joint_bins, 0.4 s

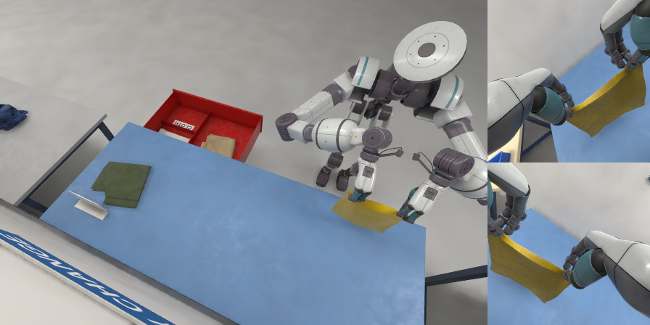R joints 108 35 -52 113 50 -104 57, 756 -90 1104, 7 0 -100, 100 1 7, 0, tips 23 52 151, 31 71 154, 6 68 153. L joints 104 35 -46 112 52 -100 46, 760 96 1103, 6 -1 -100, -98 17 -7, 0, tips 23 -52 151, 31 -71 154, 6 -67 153. Torso joints 362. Base. Camera 1321 -343 2011, -49 -23 -84, -39 92 -2

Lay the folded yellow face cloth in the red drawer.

128 128 128 128 128 128 128 0 128 128 128 128 128 128 128 128 128 128 128 128 128 128 128 128 0 128 128 128 128 128 128 128 128 128 128 108 76 128
